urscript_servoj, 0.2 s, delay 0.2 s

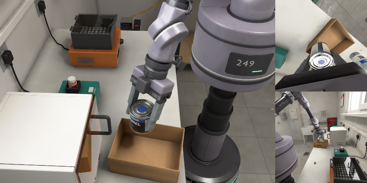R joints 44 46 109 -7 7 4, 410 -367 140, 24 -24 -94, 70 72 -1, 73. Torso joints 323. Camera 914 -352 725, -72 -3 -69, -5 100 0
servoj([0.7643, 0.8036, 1.8979, -0.1281, 0.1137, 0.0747])
rq_move(86)
set_torso([0.323])

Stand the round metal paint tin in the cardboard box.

servoj([0.6833, 0.8324, 1.8263, -0.0521, 0.1527, -0.0214])
rq_move(109)
